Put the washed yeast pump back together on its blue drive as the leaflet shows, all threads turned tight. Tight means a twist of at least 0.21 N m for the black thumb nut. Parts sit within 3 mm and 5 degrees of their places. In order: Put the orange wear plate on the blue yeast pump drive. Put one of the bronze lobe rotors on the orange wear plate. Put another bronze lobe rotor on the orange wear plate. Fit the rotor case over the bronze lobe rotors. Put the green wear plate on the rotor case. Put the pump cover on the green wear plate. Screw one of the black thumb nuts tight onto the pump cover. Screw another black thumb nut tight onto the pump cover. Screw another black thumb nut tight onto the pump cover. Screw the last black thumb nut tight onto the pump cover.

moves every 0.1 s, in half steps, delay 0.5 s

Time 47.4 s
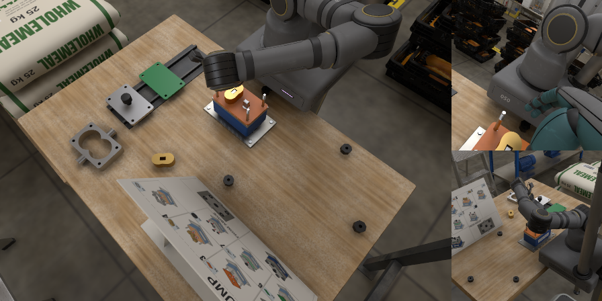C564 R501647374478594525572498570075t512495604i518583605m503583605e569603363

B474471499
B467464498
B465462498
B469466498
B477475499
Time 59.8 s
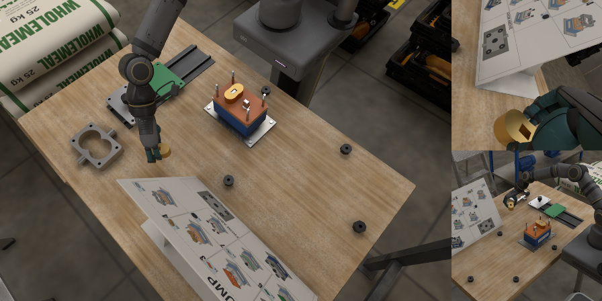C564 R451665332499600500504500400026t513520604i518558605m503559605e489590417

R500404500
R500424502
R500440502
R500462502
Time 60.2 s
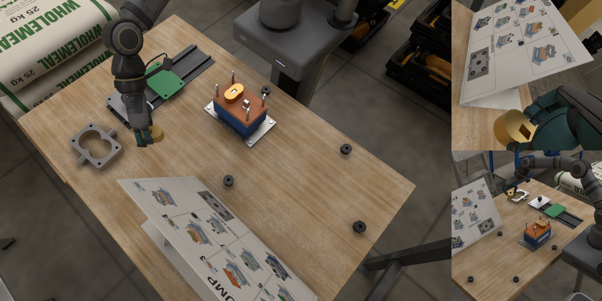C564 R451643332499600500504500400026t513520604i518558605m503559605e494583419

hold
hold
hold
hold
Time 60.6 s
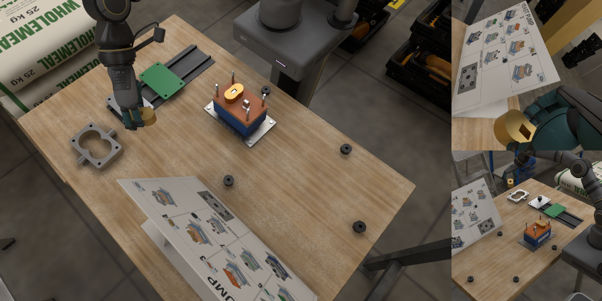C564 R451625332499600500504500400026t513520604i518558605m503559605e497581418

R500506502e504508498
R500520502e504522498
R500538500e502538498
R500550500e500546502
R500556500e500548502
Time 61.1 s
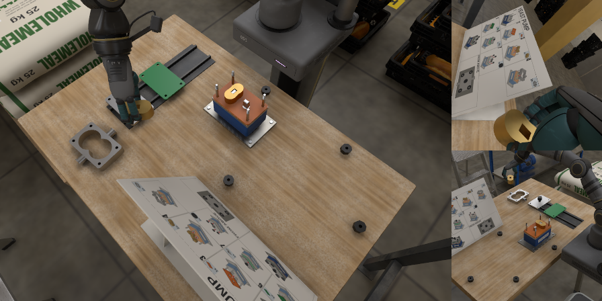C564 R451621332500600500504500400026t513520604i518558605m503559605e497581418

R500552502e500548502
R500548502e500548500
R500544502e500548500
R500544502e500548500
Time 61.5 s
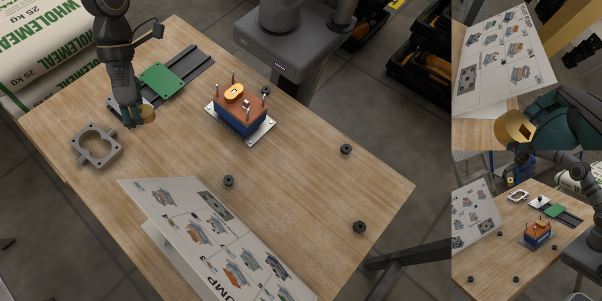C564 R451626332499600500504500400026t513520604i518558605m503559605e497584417

R500544502e500548500
R500544502e500548500
R500536502e502548498
R500520502e502538498
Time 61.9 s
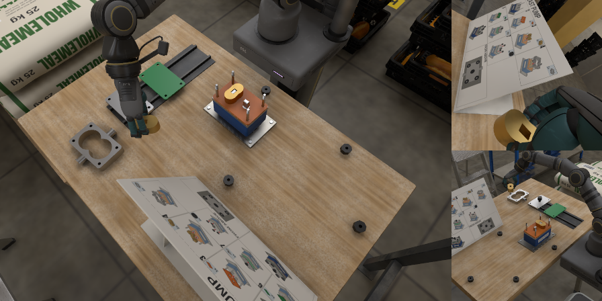C564 R451636332499600500504500400026t513520604i518558605m503559605e497593418

hold
hold
hold
hold
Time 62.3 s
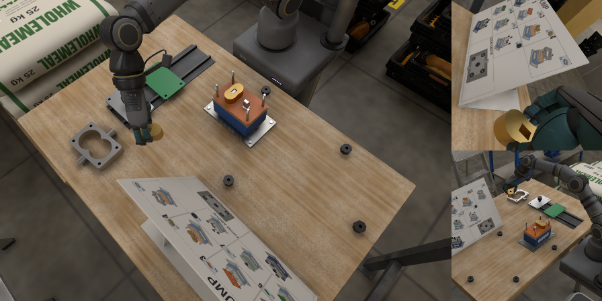C564 R451645332500600500504500400026t513520604i518558605m503559605e497602418

hold
R506498504500504500500
R516498509500508500500
R531496517498512500500
R543496526498516500500
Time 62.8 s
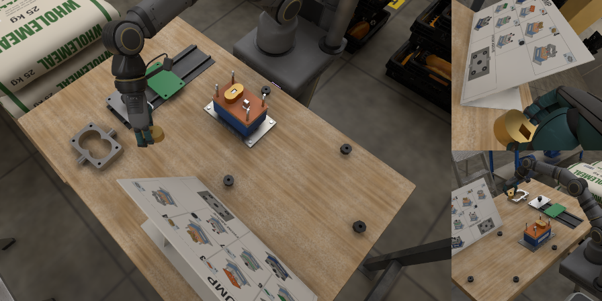C564 R451646332499600500504500400026t513520604i518558605m503559605e497606417

R557496534500522500500
R572496541500528500500
R584496549500534498500
R592498556500538498500
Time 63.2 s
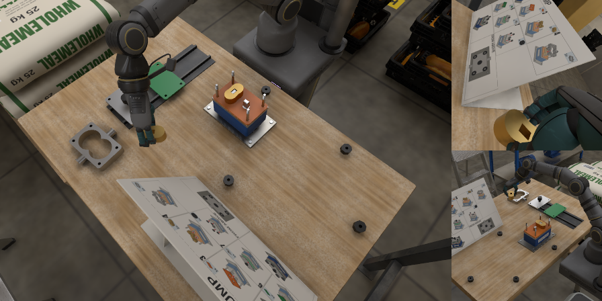C564 R453647332500600500501500400026t513520604i518558605m503559605e498605419

R598498558502538498500
R600498558502538500500
R600498556502538500500
R600498556500540498500
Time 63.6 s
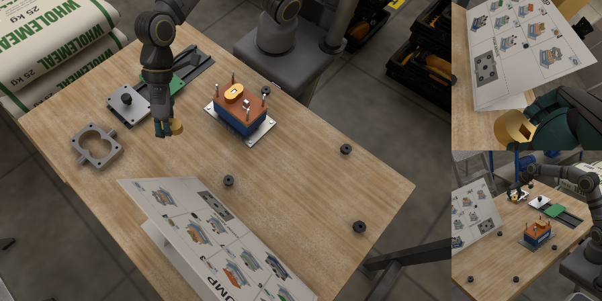C564 R464647338499600499486499401026t513520604i518558605m503559605e508593427

R600498556500540498500
R598498556502538498500
R590504551502534500500
R576510543502530500500
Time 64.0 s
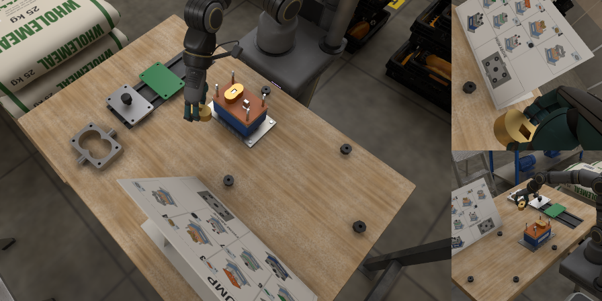C564 R482647349499600499462499407026t513520604i518558605m503559605e528584437

R553520532502522500500
R533526521502516498500t501524492m501490497
R514528509
R506524502
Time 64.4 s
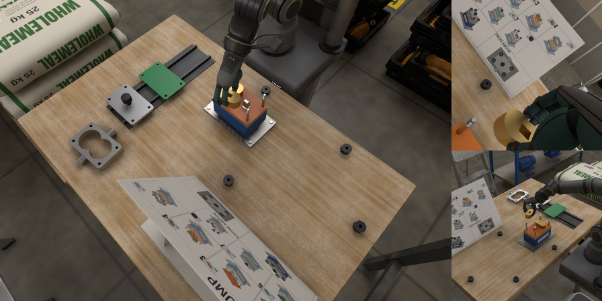C564 R500647359500600499441499419026t513520604i518558605m503559605e546582449

R500514500
hold
hold
hold
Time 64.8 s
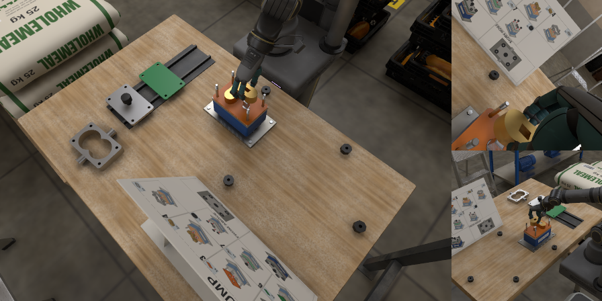C564 R510651365500600499430499428026t512520604i518558605m503559605e557585455

hold
hold
R496498500
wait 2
R496500500500502502500
R494504500502504504500
R494508500502506504500
R496510500
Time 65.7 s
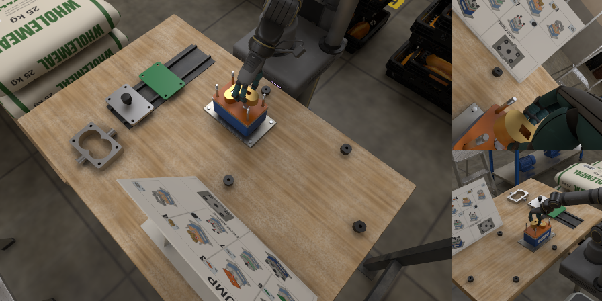C564 R510654365500600500430500429026t512520604i518558605m504559606e557585454

R496510500
R498512500
R498512500
R498512500
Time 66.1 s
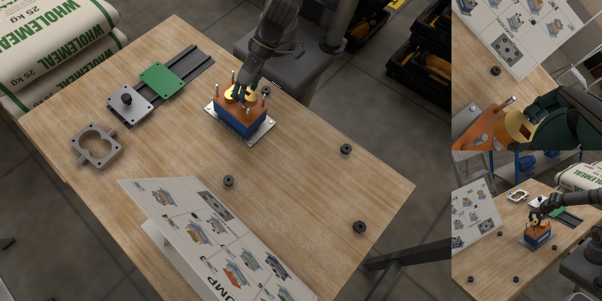C564 R509654365499600501429499430026t512520604i518558605m504559606e557585454

R498510500t503524492
R498512500
R498512500
R498512500
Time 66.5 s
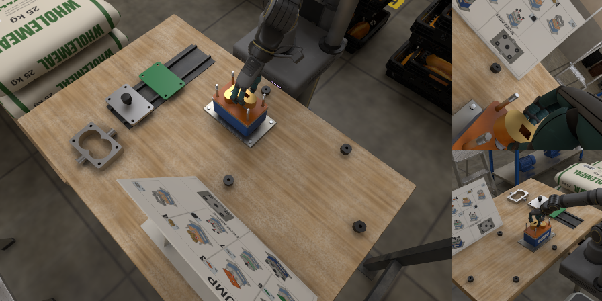C564 R509657365498600501428499431026t512520604i518558605m504559606e557585452

R496512500
R498512500
R498512500
R498510500
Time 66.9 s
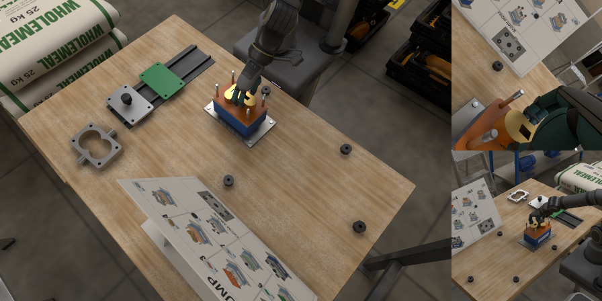C564 R509659365498600501428499431026t512519604i518558605m504559606e557585452

hold
hold
R498502500t502522494i500488497
Rt502519495i500491498m500492497
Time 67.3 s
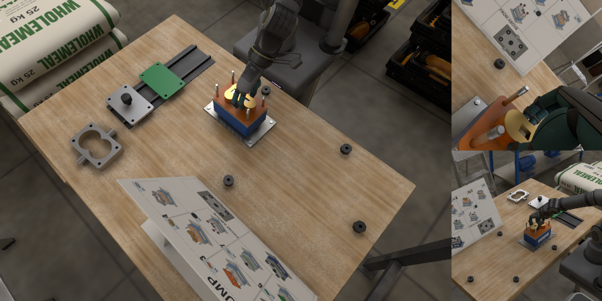C564 R509662365498600501428499431026t512519604i518558605m504559606e556584451

Rt501507500i500502502m500500499
Rt501491502i501516502m500510502
Rt500477500i501525500m501523501
Rt500473499i502524498m501527500
Rt500478497
Ri501508498m501511498
Ri500505499
hold
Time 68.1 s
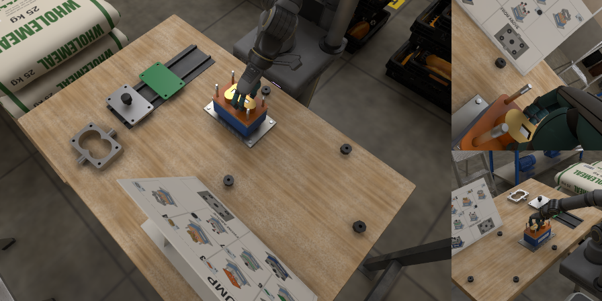C564 R509663365498600501428499431031t513518605i518562607m504562606e556584450

hold
Rt500499500
hold
hold
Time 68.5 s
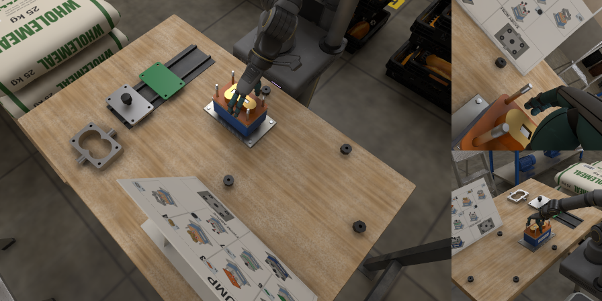C564 R509663365498600501428499431081t513492604i520586605m505588606e556584450

hold
R498478500
R494454500
R482428497500498500500
R462420495
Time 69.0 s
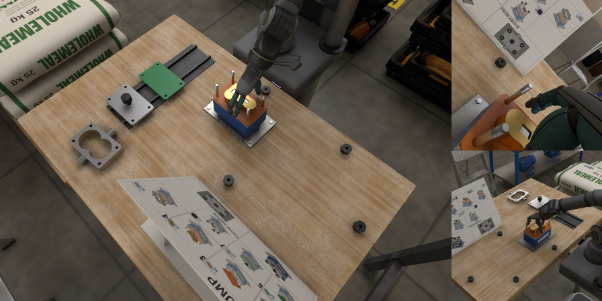C564 R509663365498600501428499431081t513489603i520588605m505590605e556584450

R430436491498498502500
R402462490496496502500
R381484487496496502500
R375496485496496504500
R375502487496496504500
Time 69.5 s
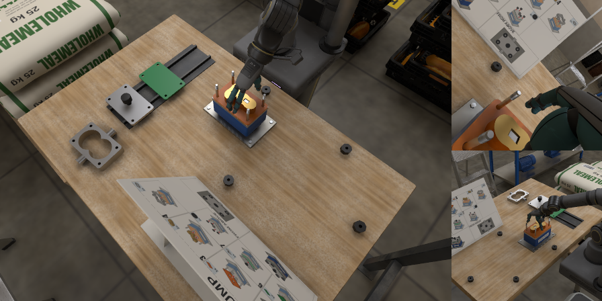C564 R508656365498600501428499430081t513489603i520588605m505590605e557585452

R375508487494496504500
R377512487494496504500
R377518487494498504500
R379524487494496504500
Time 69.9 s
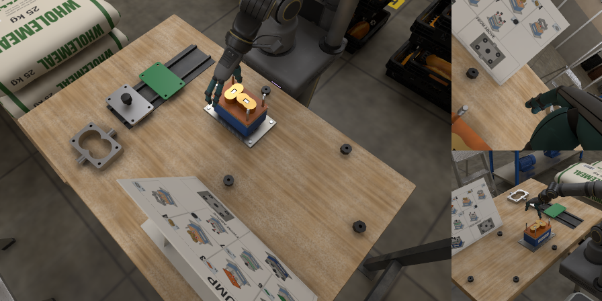C564 R493647363497600499430498429081t513489603i520588605m505590605e549583449

R379528487494496504500
R379530487494496504500
R379530487494496504500
R381530485494496504500e401546484
